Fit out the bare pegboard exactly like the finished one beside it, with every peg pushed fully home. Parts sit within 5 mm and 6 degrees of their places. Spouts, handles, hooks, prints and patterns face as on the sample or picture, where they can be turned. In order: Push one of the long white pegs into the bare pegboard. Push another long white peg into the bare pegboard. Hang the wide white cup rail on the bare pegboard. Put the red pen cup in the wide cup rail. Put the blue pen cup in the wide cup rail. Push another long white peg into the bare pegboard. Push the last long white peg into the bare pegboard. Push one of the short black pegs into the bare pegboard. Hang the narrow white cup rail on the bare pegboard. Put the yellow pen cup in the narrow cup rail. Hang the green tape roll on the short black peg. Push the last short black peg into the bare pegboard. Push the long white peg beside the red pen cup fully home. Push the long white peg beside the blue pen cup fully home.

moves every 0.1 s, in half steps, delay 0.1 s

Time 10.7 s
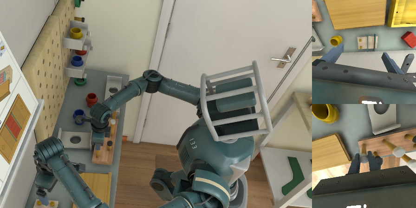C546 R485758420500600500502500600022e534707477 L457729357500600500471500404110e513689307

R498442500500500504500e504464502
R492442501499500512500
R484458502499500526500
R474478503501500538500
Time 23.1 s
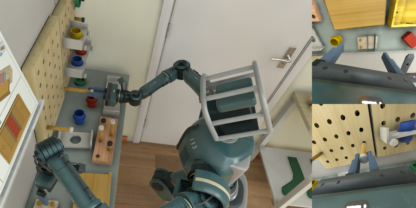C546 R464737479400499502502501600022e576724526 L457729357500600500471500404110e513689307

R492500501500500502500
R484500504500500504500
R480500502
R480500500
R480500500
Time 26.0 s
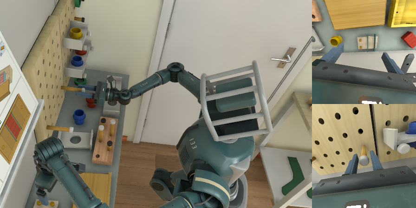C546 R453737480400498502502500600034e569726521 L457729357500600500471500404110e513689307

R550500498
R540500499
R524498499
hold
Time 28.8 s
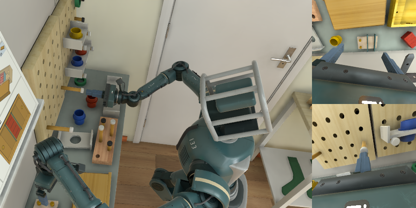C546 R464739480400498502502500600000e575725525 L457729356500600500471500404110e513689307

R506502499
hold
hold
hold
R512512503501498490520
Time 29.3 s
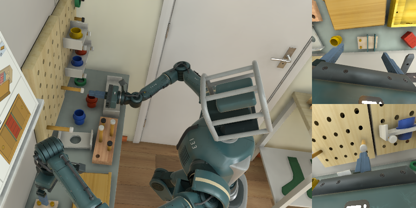C546 R466740480400498502502500600000e577726526 L458729357500600500471500404110e513689307

R529528505500498480500
R552546510500498466500
R568562512501498456500
R581570516502496447500
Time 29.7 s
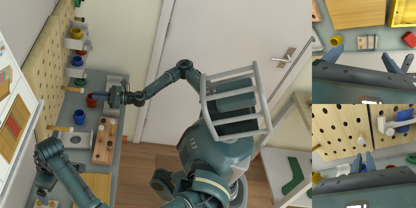C546 R473746481401515501501500600020e584721530 L457729357500600500471500404110e513689307

R585574516501496445500
R585572516499496446500
R578568513500498450500
R562552511499498462500
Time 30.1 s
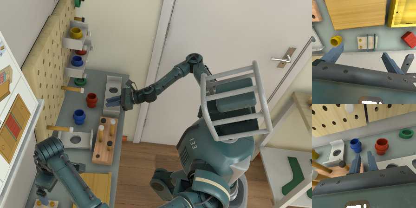C546 R490761485414550499498500600020e594713533 L458729357500600500471500404110e513689307

R541534507499498474500
R521516504500498486500e504486502
hold
hold
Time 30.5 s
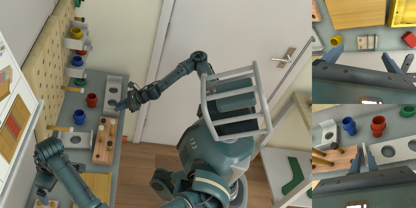C546 R498767486423564498497500600020e596711533 L458729357500600500471500404110e513689307

R500502500
hold
R498502500
R492510501
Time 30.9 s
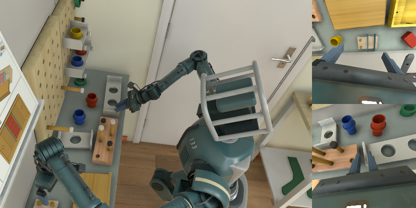C546 R498768486423564498497500600020e596711533 L458729357500600500471500404110e513689307

R484522502500502500500
R476534501
R474538499
R476534499
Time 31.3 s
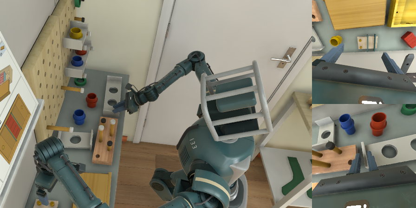C546 R495772486423564498498500600020e592712532 L458729357500600500471500404110e513689307

R482526500
R490516499
R496506500
hold
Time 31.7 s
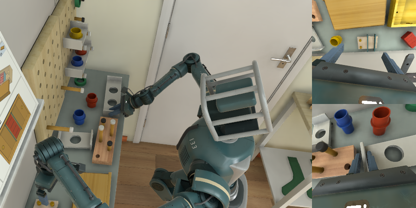C546 R491777486423564498498500600020e588715531 L457729357500600500471500404110e513689307

hold
R500500500500500500480
hold
hold
hold
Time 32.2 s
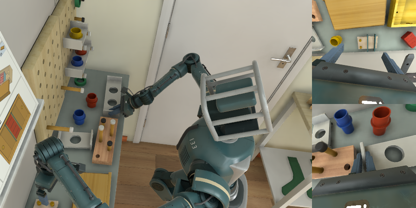C546 R491777486423564498498500600008e588715531 L457729357500600500471500404110e513689307

hold
hold
R500490500
R500470500
R500454500500500500500
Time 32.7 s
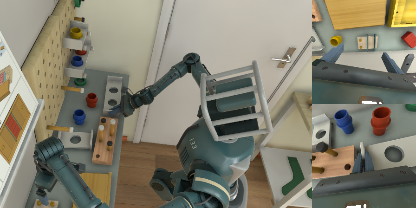C546 R491775486423564498498501600008e588714531 L457729357500600500471500404110e513689307

R500448500
R500460500
hold
R500494500
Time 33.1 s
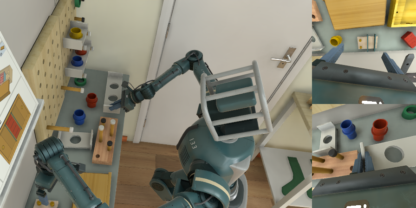C546 R491768486423564498498501600008e590711532 L457729357500600500471500404110e513689307

hold
hold
R491484491504500500500
R481468478
R471446457504502502500
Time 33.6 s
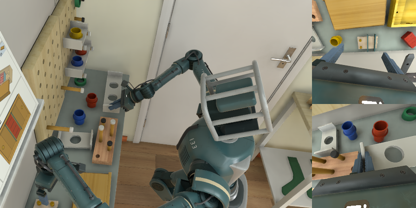C546 R490765485423564498498500600008e589710532 L458729357500600500471500404110e513689307

R467430442504504502500
R467422429e432460472
R471418423e429452462
R474420421e432452458
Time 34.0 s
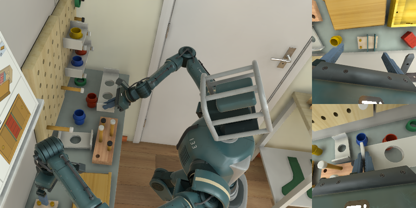C546 R483749470423564500500499600008e574702526 L457729357500600500471500404110e513688307

R478420418502500502500e436454455
R480420418e439452449
R482420416
R476426414502500500500
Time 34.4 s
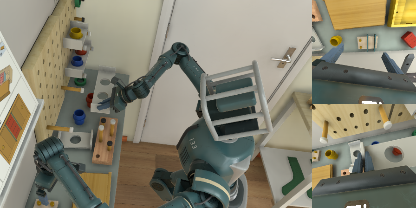C546 R478732452423564501501499600008e561692515 L457729357500600500471500404110e513689307

R467432413
R451444413502500502500
R437456415502500502500
R424474423
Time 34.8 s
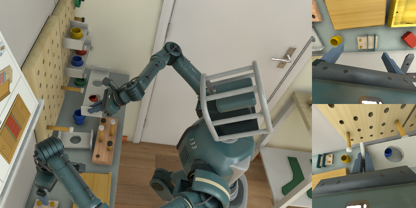C546 R470722436423564501501499600008e552686504 L458729357500600500471500404110e513689307

R415488430
R408506441502502502500
R410516452
R426520469e472518433
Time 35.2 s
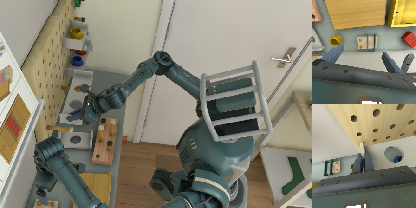C546 R453720422424565502502499600008e540686484 L457729357500600500471500404110e513689307

R447516482e482512454
R475508495
R492504501
hold
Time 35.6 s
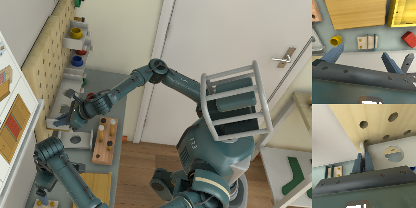C546 R444723418423564502502499600008e536689474 L457729357500600500471500404110e513688307

hold
R494508503
R490518501
R492524501
R496522500500502498500
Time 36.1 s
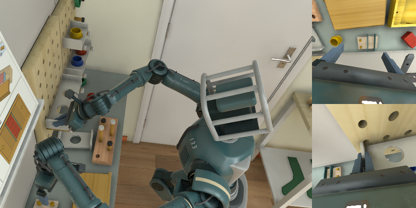C546 R442726419423564502502499600008e535691473 L457729357500600500471500404110e513688307

R498520500
R500516500502500500500
R502510500
hold
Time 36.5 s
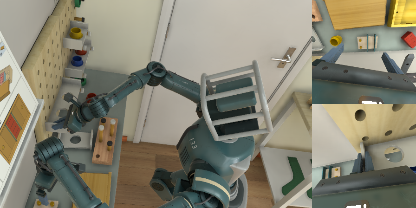C546 R442730419424564502503500600008e534693473 L457729357500600500471500404110e513688307

hold
hold
hold
R500500502500500500540
R502500502500500500540
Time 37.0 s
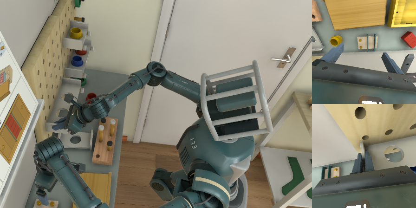C546 R442730419423564502502499600009e534693473 L457729357500600500471500404110e513688307

R502500500500500498540
R502498498500500498540
R512482499500500500538
R527466503
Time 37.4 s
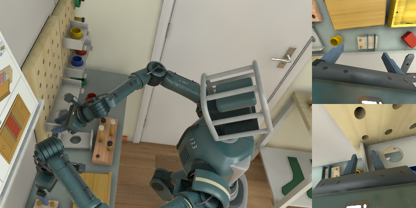C546 R442729419424565502502500600045e535693474 L457729357500600500471500404110e513688307

R543454519
R551458542
R555480574500504498500
R554508598500510498500e545490591
